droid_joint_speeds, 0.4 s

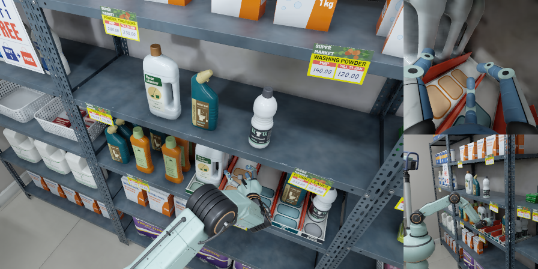R joints 26 57 87 -62 -64 120, 713 -132 114, 87 46 -18, 46 -89 -1, 65, tips 0 -79 146, 19 11 147, -18 10 146. Torso joints 313. Base. Camera -69 -287 1071, 66 30 -69, 41 -91 0

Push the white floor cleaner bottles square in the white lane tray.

[-0.07, 0.04, -0.11, 0.03, 0.07, 0.05, 0.54, 0.000, 0.000, 0.000, 0.000, 0.000, 0.000, 0.000, 0.000, 0.000, 0.000, 0.000, 0.000, 0.000]
